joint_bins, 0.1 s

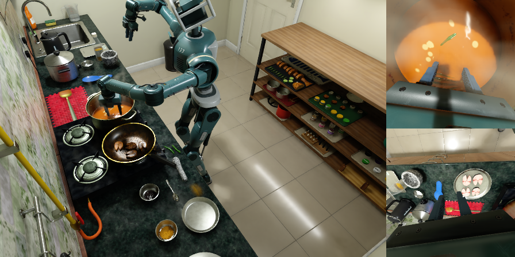R joints 130 73 -101 121 -80 101 -158, 384 -329 1206, 26 -9 -96, -41 89 -19, 30. L joints 96 32 -101 80 -83 83 -49, 539 172 1023, -1 0 -100, -99 10 1, 57. Torso joints 468. Base. Camera 383 1293 1992, -18 -67 -72, -97 26 0

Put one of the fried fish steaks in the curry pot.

128 128 128 128 128 128 128 69 128 128 128 128 128 128 128 152 128 128 128 128
